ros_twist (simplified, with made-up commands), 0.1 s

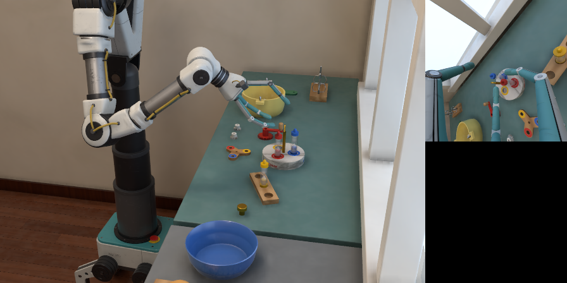R 564 -149 185, 71 27 -64, -60 -23 -77, 67, tips 0 -63 199, 25 14 200, -25 14 199. Base. Camera 813 -1703 927, -24 85 -47, 96 27 -1

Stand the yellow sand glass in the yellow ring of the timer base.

twist: {linear: {x: -0.080, y: -0.181, z: -0.026}, angular: {x: -0.06, y: -0.02, z: -0.10}}
gripper: {position: 0.068}
thumb: {thumb_x: 0.000, thumb_y: 0.000, thumb_z: 0.000}
index: {index_x: 0.000, index_y: 0.000, index_z: 0.000}
middle: {middle_x: 0.000, middle_y: 0.000, middle_z: 0.000}
cmd_vel: {linear: {x: 0.000, y: 0.000}, angular: {z: 0.00}}
